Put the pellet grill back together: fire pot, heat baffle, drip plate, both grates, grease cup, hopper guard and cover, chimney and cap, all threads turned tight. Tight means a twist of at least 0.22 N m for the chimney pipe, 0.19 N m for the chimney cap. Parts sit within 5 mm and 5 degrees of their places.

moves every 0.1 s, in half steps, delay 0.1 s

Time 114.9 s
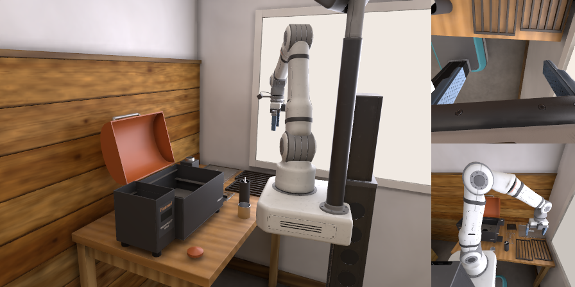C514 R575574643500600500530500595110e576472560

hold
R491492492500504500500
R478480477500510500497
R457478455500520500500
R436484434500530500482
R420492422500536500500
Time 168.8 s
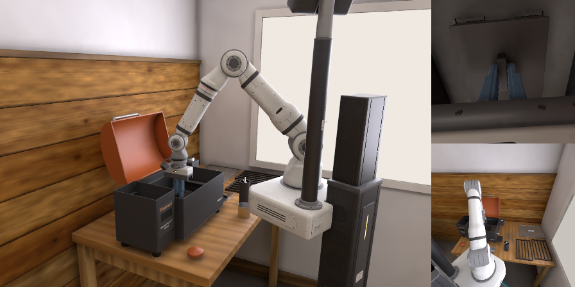C514 R464633556501600499410501543012e516498552

R502502499
hold
hold
R500502500499500498519
hold
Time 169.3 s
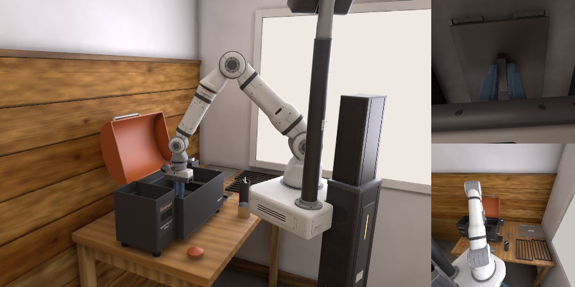C514 R464634556500600499410501543012e515498552

hold
hold
hold
hold
R502486499
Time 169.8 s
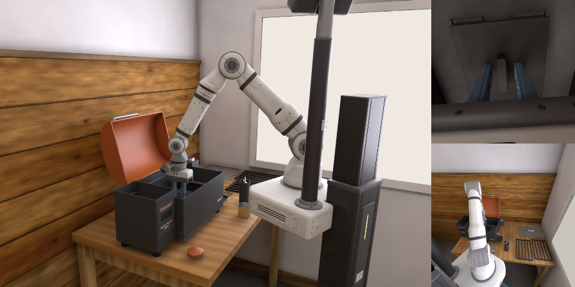C514 R464635556501600499410501543031e515498552

R500462500
R502436508
R506418521
R513412544
R519416569
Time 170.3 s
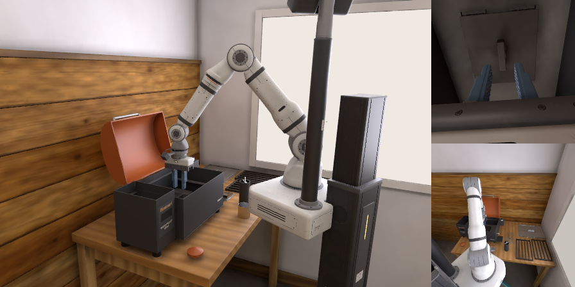C514 R465618561501600499410501543031e526489553

R525428591
R527440603502500499500
R529452608502500499503
R530462612
R531472616502500499500
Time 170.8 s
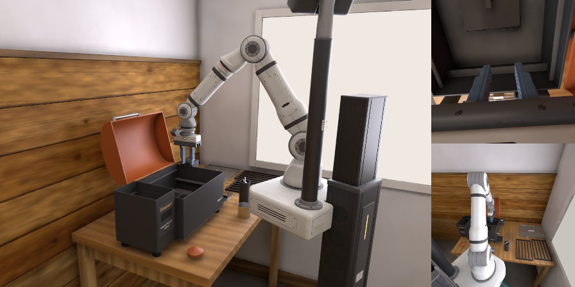C514 R472602588501600499410501543034e538483563

R532482618
R532492618
R530500618
R530510618
R532520618502500499503
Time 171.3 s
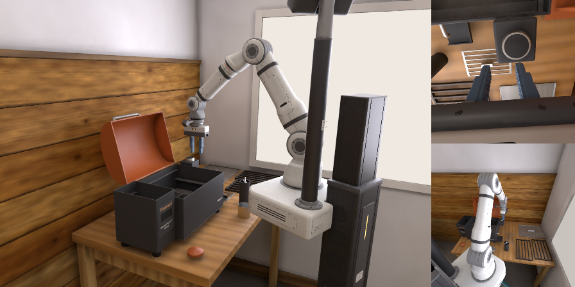C514 R479600617501600499410501543034e540484574

R531528616
R530534614
R528538613
R527542611
R527546611501500502500
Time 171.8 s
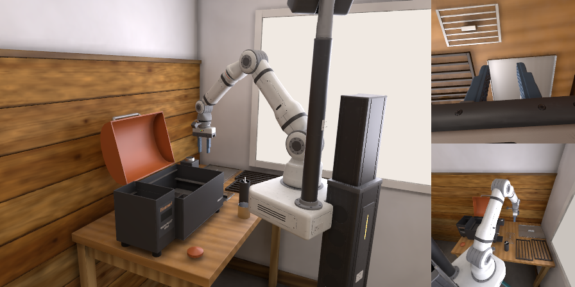C514 R487610651501600499410501543037e539497596

R529550608
R529552608
R526552607
R526554607
R526556605
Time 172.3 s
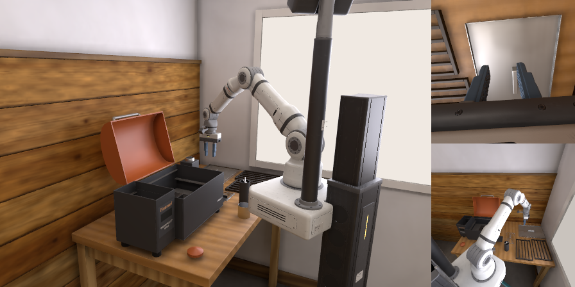C514 R494624680500600499410501543037e539515615

R524560599
R520562588
R516558566
R508548541
R503532518
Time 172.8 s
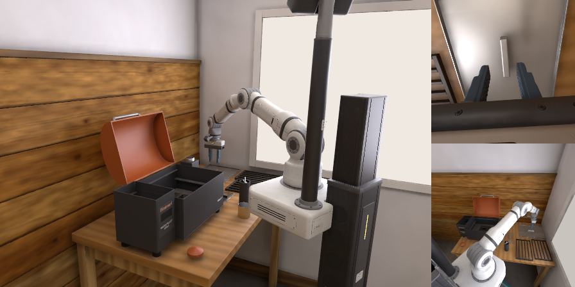C514 R499639701500600499410501543037e540538628

R499514504
R500502500
hold
hold
R498524501
R498548501
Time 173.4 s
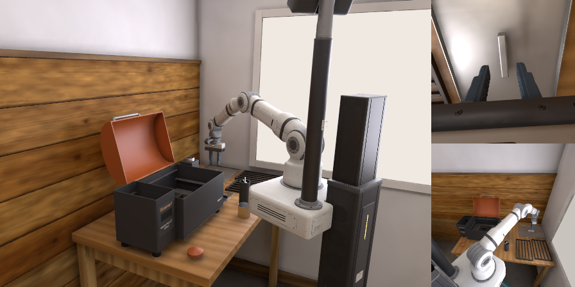C514 R499641701500600500410500543037e540541629

R499560498
R500556500
R500542500502500501500
R500530500
R500514500
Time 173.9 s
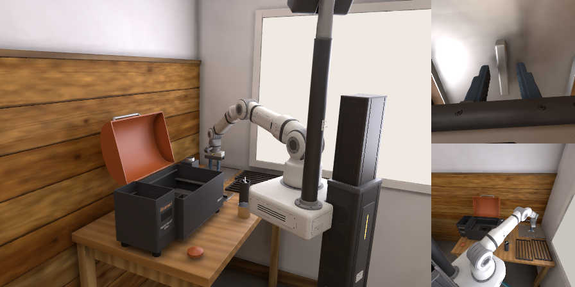C514 R499655701500600500410500543037e539549631

hold
hold
R502498499500500500463
hold
hold
hold
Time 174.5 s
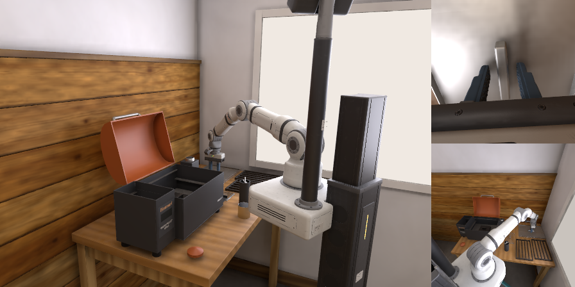C514 R499656701500600500410500543030e539550631

hold
hold
hold
hold
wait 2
R499476498
